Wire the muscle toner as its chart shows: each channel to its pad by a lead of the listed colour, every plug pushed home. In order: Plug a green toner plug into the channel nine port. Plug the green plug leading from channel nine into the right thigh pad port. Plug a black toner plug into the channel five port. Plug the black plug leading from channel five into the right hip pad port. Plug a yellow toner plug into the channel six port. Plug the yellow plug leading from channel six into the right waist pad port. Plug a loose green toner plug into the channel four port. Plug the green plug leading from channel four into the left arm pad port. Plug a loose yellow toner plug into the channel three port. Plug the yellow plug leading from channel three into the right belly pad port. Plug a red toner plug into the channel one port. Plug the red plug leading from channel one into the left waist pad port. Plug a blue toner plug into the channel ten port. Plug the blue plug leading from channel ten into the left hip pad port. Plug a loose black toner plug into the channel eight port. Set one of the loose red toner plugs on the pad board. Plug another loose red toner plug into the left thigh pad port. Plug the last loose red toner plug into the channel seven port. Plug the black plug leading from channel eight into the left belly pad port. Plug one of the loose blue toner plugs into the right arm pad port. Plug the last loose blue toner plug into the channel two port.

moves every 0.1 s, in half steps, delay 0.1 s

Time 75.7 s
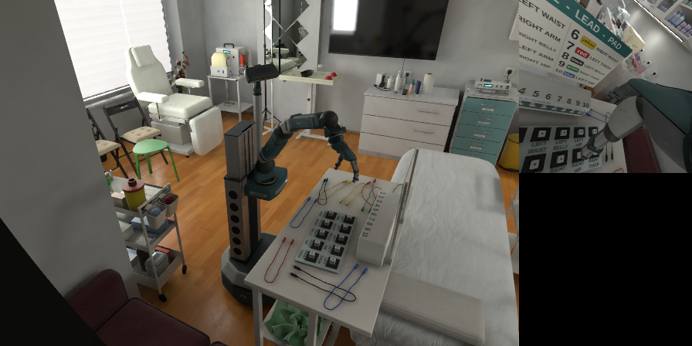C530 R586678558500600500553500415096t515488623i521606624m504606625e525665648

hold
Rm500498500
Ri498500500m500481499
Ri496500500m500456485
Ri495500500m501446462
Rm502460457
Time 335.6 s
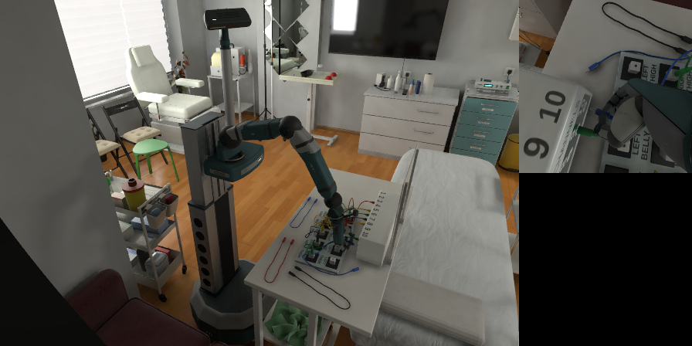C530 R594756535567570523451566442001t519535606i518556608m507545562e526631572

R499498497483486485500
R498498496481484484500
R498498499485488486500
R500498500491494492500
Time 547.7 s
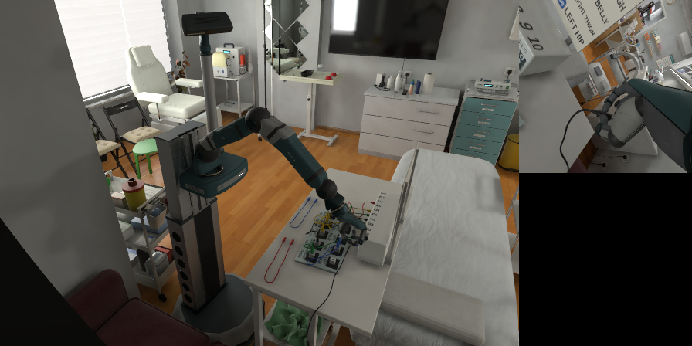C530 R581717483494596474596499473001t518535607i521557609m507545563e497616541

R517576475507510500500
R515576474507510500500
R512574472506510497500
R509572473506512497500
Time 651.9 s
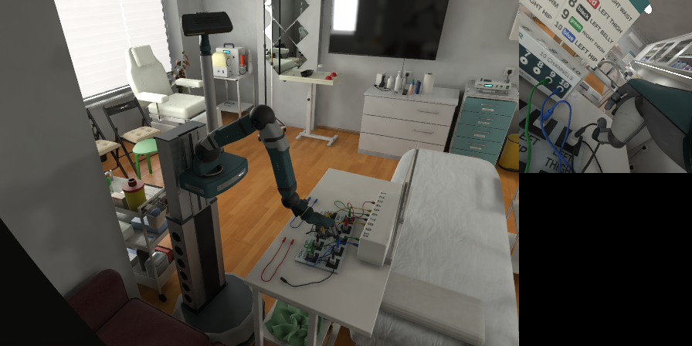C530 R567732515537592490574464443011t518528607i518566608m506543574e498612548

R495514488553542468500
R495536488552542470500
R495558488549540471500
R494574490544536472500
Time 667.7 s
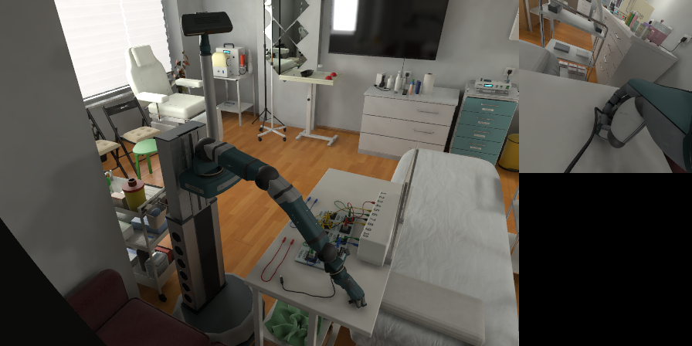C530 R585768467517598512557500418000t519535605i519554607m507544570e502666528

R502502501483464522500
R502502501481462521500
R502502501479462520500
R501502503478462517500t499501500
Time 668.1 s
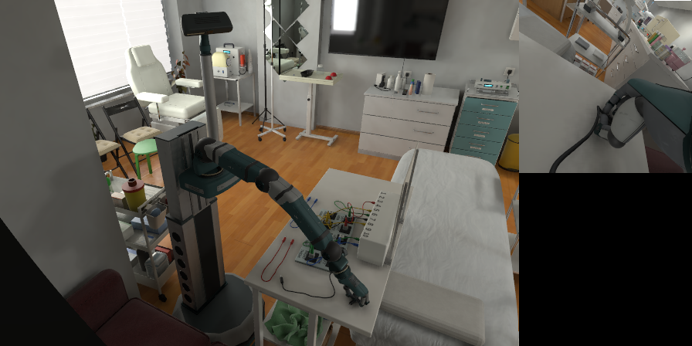C530 R584768466500600500577500436000t518534606i519554607m507544570e502668529

R501502503477462516500
R501502503476462514500
R501504503476462514500t500501500i500499501
R501504503474464513500
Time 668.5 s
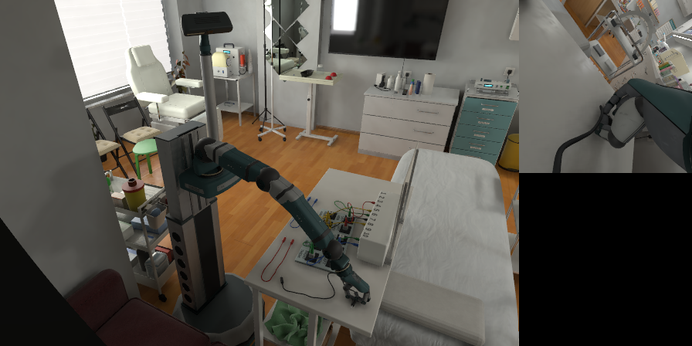C530 R584767466492598481591499460000t518535606i519554607m507544570e503667530

R501504503472464512500
R499504502470464508500i500499500
R499504502468466507500
R499504502471470506500
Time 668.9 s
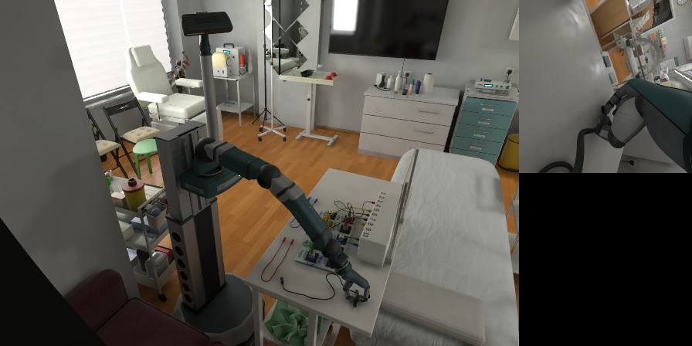C530 R585767465494591458599499484000t518535606i519553607m507544570e504664531

R499504502475476504500t500501500
R499504502485486503500
hold
hold
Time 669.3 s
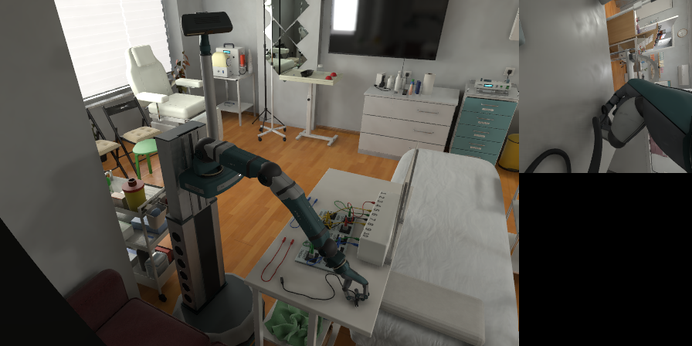C530 R585767465497585447600500495000t518535606i519553607m507544570e504663531

Rt500502500i500498500
R498502499t501506498i501495498m500500499
R498488499t501511495i502491495m500500497
R498470499t501513493i502489493
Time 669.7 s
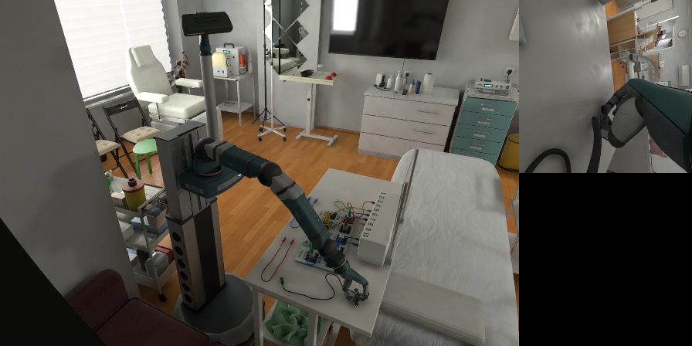C530 R585766465497585448600501495000t518537606i519553607m507544569e504661531

R498458499t501511494i502490494m500500497
R500462500t501506497i501493497m500500497
R501476498t501504498i501495497m500500497
Rt501505498m500500497
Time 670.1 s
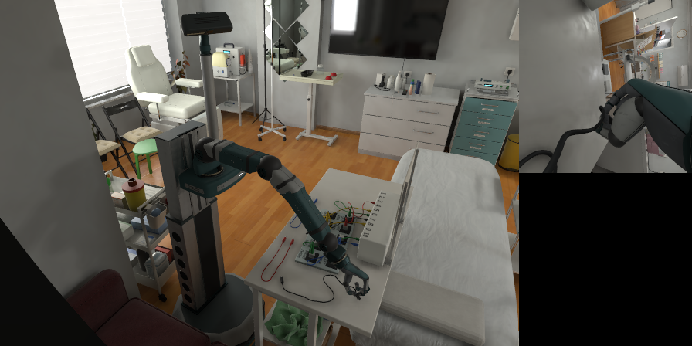C530 R585759465497585447600500495000t517537606i519552608m507544565e504655531

Ri501494497m500501498
hold
hold
hold
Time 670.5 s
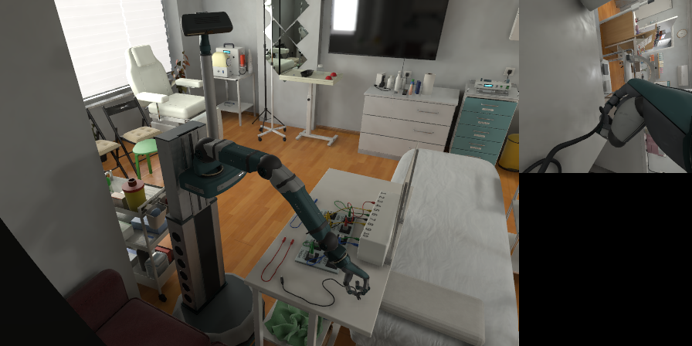C530 R585759465497585448600500495000t517537606i519552608m507545563e504654531

R499502502
R499518502
R497534501
R497540501
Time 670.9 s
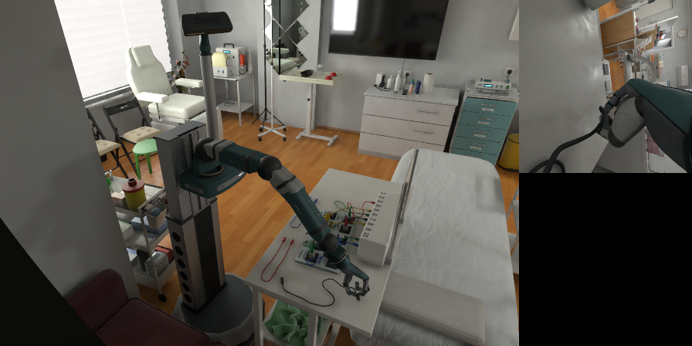C530 R584762465497585448600501495000t517537606i519552608m507545563e504658531

R497536501
R499522502t501503499i501498498m500500502
Rt500497500i499506499m500500504
Rt500493502i498511500m499500508
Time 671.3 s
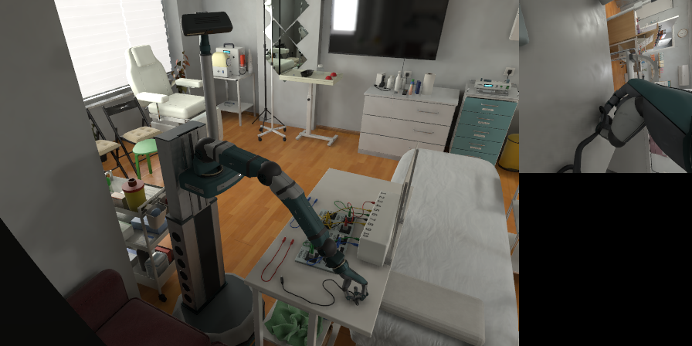C530 R584767465497585447600500495000t518536606i519554607m507545565e504662531

R500506500t500492501i498512501
Rt500493501i498510501m500500503
Rt501494501i499507501m500500502
Ri499505501m500500502
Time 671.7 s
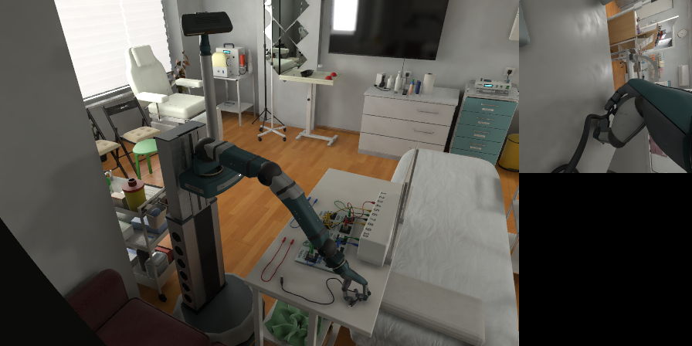C530 R584767465497585447600500495011t517529606i518566607m506545571e504662531

Ri500502501m500499503
Rt501504499i501496499m500499501
Rt501509497i502491497m500499497
Rt501514495i502487495
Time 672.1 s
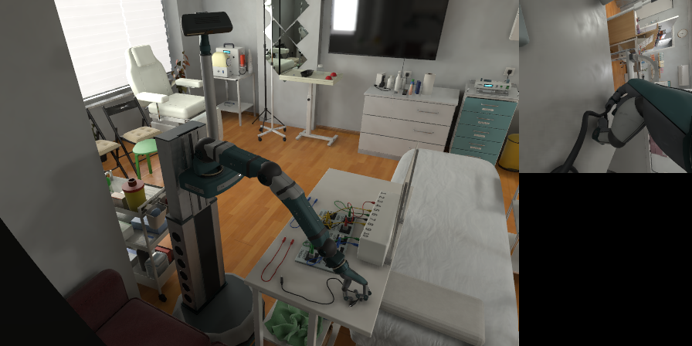C530 R584767465497585448600500495006t518532605i518563606m506543572e504662531

Rt501510497i501491497m500500497
Rt500503499i500497500m500500497
Rt499497502i499503503m500500497
Rt499494503i499505504m500500497
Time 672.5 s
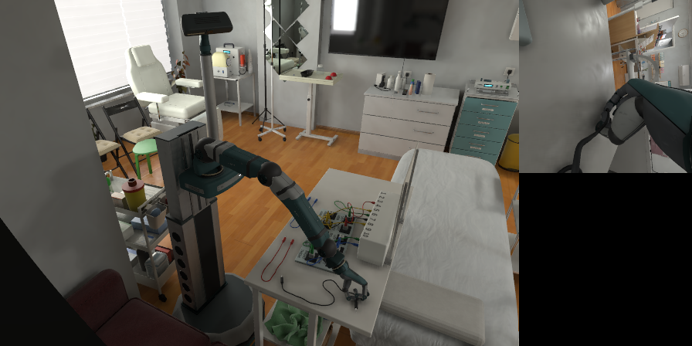C530 R584767465497585448600500495000t518539603i519556604m506543568e504662531

Ri499504503m500501498
Rt500498502m500500502
Rm500500504
Rm500500505
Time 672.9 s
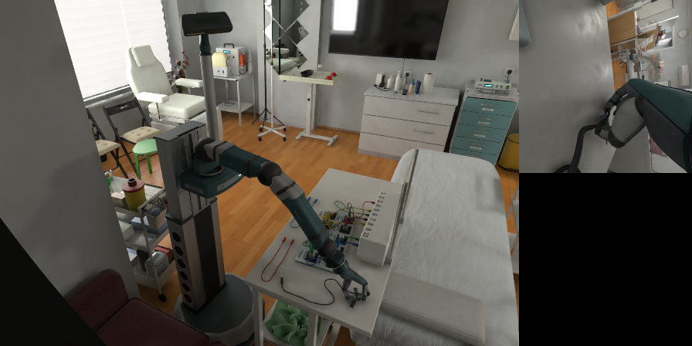C530 R584767465497585447600500495001t517535605i518559606m506543568e504662531

R498500499t500499501m500500502
R498482499t500497501i499502501m500500502
R498466496504504498500t500496502i499503501m500500502
R496460491516518493500t500495501i499504501m500500502
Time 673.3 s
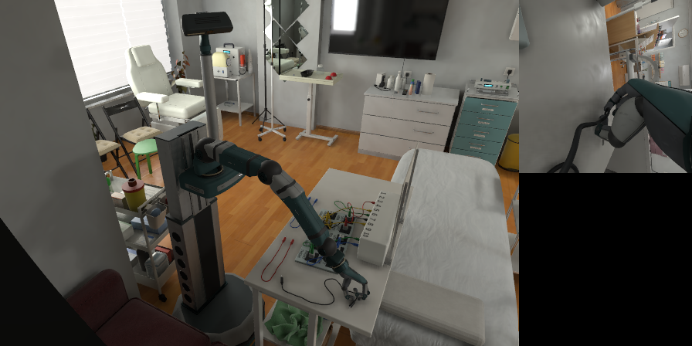C530 R584763465497586448600500494004t517533607i518561608m506543572e504658531

R491468483531534490500t500497500i500503500m500500502
R487476479540546486500m500500502
R485480475543552486500
R484484477540552486500
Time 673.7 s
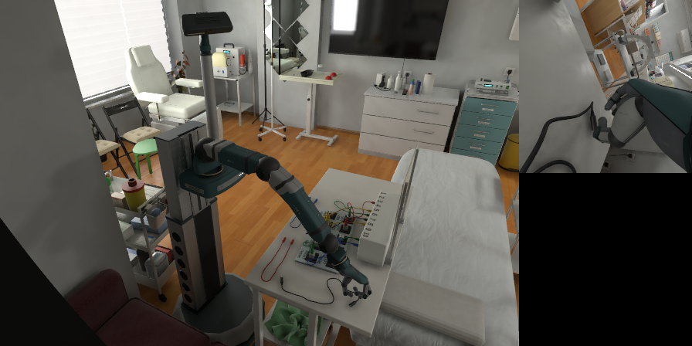C530 R581758462494596474593496463008t517530607i518564608m506543574e502656528

R486488480535546488500
R490490485527536490500
R492492491517524494500
R496496495508512498500
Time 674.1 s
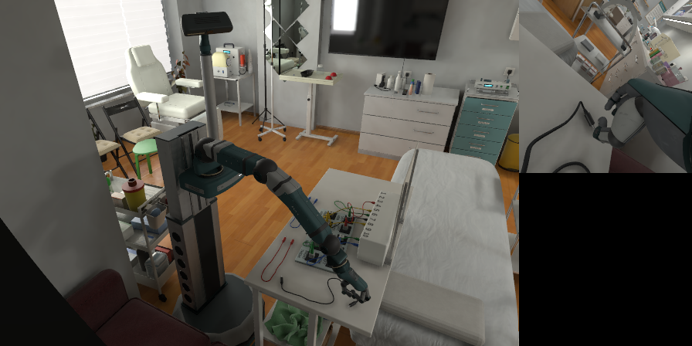C530 R579756460497600496579500439008t517530607i518564608m506543574e500656526

hold
hold
R501510503504510493500
R502518504511524485500
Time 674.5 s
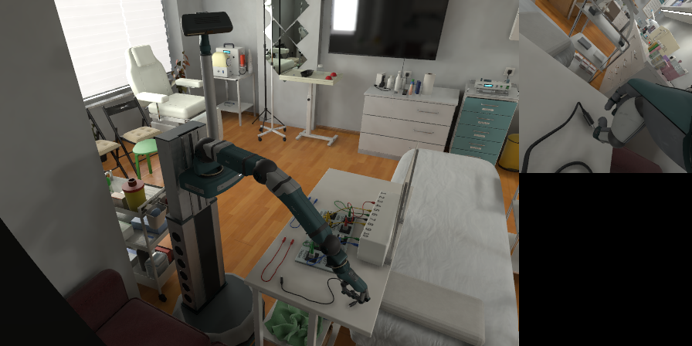C530 R579757460499600498576500435008t517530607i518564608m506543574e500657526

R501526505515532481500
R503530506519536479500
R503532506518532480500
R504532505513524485500
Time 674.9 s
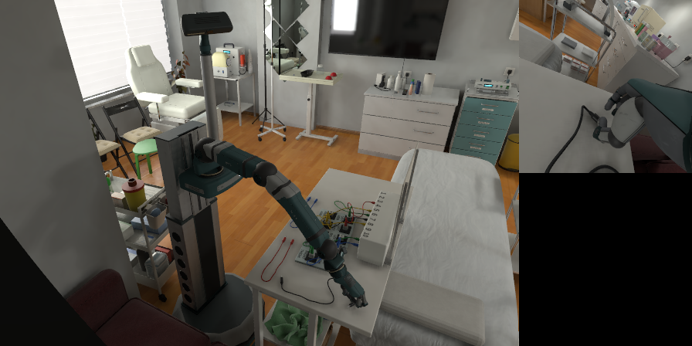C530 R580763461514599510558500419008t517530607i518564608m506543574e500661526

R501532503508514491500
R499528502t500504500i500496500
R500516500t500502499i500498499m500500499
Rt500503500i500496500m500501500
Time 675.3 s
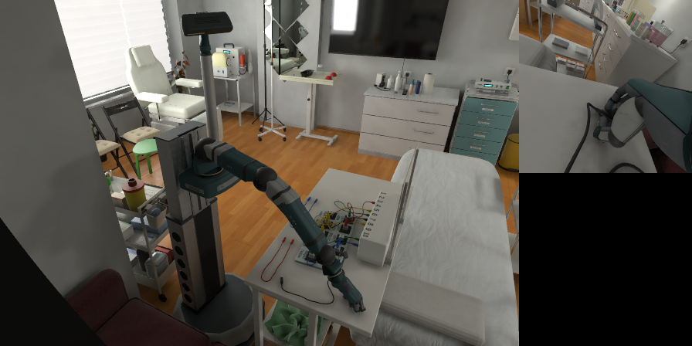C530 R581768462518598512553500415005t518532606i518562607m506543574e500666526

Rt500501500i500499500
Rt500502499i500497499m500500498
Rt501505498i501496498m500500497
R500504500499498502500i501496498m500500497
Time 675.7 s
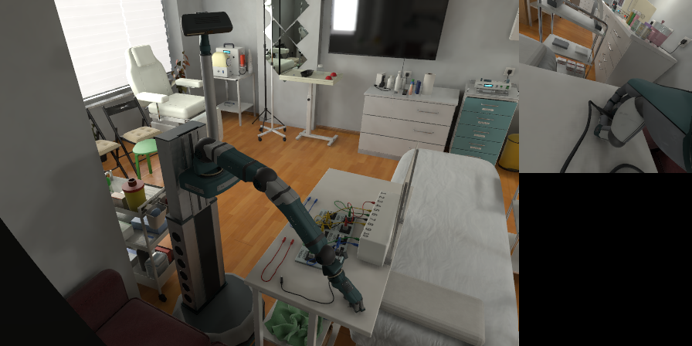C530 R581768462518598512553500415002t518535605i518559606m506544572e500666526

R500502500493486508500m500500497
R500502500487472515500t500503499i500497499m500500497
R502500501483462522500i500497500m500500497
R502500501479456525500t499501500m500500497
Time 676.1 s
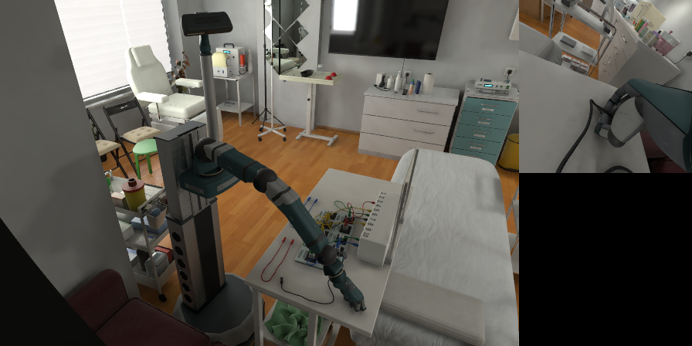C530 R581768462507600505566500425001t518536605i518559606m506544568e500667527

R502502501475454523500i500498500m500500497
R501502503475454520500t500500501i500499500m500500497
R501502503473454519500m500500499
R502504501469454517500m500500501
